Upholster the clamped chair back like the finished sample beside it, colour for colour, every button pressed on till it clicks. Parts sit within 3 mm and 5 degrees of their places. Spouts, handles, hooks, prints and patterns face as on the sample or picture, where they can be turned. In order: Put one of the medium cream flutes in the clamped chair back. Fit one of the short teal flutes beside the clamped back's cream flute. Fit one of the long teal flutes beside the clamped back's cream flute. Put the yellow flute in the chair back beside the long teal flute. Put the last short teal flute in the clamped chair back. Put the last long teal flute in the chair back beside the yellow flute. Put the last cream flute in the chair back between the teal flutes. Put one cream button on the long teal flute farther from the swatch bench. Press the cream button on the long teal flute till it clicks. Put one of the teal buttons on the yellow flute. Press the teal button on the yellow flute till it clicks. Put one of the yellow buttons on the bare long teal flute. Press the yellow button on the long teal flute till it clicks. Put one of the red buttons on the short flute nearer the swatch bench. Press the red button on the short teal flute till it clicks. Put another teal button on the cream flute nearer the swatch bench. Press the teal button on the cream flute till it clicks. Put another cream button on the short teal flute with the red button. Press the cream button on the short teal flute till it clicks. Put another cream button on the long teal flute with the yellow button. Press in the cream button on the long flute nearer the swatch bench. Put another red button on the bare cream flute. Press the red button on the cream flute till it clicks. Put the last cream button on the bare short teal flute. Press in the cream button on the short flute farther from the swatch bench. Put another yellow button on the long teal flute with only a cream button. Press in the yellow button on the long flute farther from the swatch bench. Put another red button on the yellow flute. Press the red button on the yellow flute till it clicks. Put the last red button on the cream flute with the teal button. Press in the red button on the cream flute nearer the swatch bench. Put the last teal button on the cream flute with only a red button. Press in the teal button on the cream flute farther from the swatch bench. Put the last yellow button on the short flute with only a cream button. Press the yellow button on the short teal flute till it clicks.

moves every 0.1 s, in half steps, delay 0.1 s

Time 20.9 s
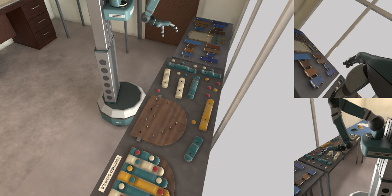C548 R547694605548588501588452493096t515488623i521606624m504606625e526579602

hold
B501500497
B503500488
B505500476
B508500465
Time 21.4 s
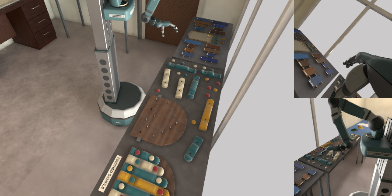C548 R547694603548588500587452491096t515488623i521606624m504606625e527579601

R501500497 B511500454
B513499445
B515499437
B517499432
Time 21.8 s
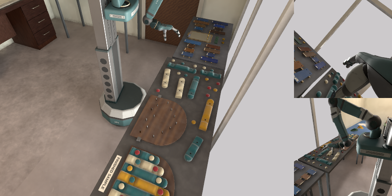C548 R551694585547588492585452478096t515488623i521606624m504606625e529579588

B518499427
B518499423
R499500498 B518499422
B519499423
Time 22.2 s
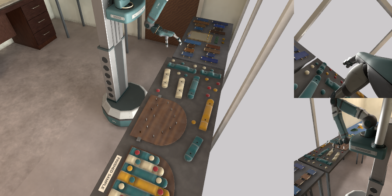C548 R551694558544588482578452460096t515488623i521606624m504606625e531579566

B518499425
B517499429
B515499435
B514499443
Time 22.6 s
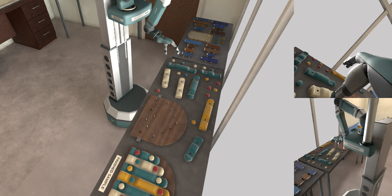C548 R545694532539588473567452444096t515488623i521606624m504606625e527579544

B512499452
R500500500 B509499463
B506499474
B504500485
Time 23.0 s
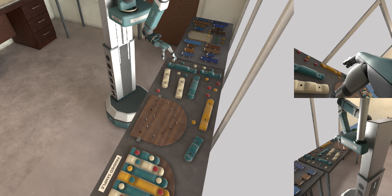C548 R538695517535588468559452435096t515488623i521606624m504606625e521579530

R499498503 B501500493
R501500502 B497500491
B494500481
B491500467
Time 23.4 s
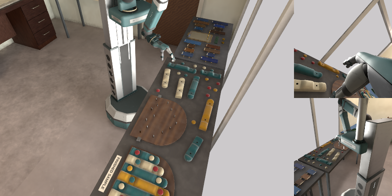C548 R536695515534588467557452433096t515488623i521606624m504606625e519579527

B488500456
R499500498 B484500446
B482501438
R497498499 B480501430
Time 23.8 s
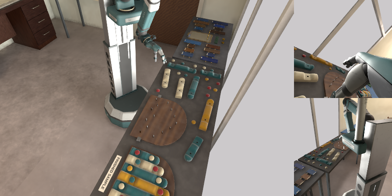C548 R520695509529588462547452426096t515488623i521606624m504606625e508579524

B479501426
R500500500500500500500 B478501424
B478501422
B478501422
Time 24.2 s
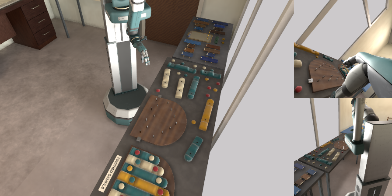C548 R494694505520588456529452417096t515488623i521606624m504606625e486578522

B479501424
B480501428
B482501435
B484501444
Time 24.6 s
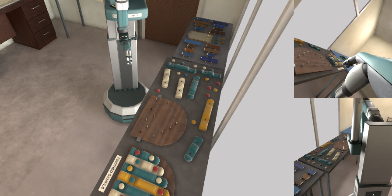C548 R468694506510588453511452413096t515488623i521606624m504606625e463579525

B487501454
B490501465
B493500477
R502500499 B497500489
